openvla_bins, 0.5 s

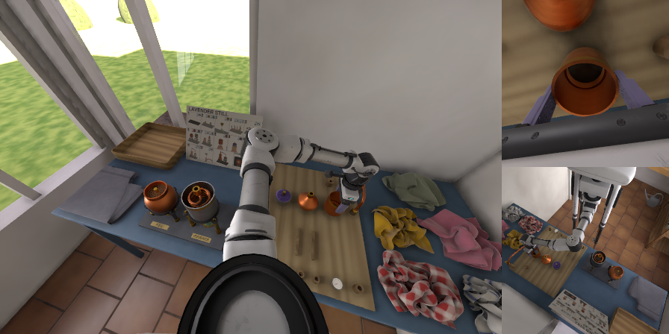R 371 145 715, 0 68 74, 27 -71 65, 83. Base. Camera 705, 0 -68 -74

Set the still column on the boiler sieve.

126 108 107 128 128 128 168 128 128 128
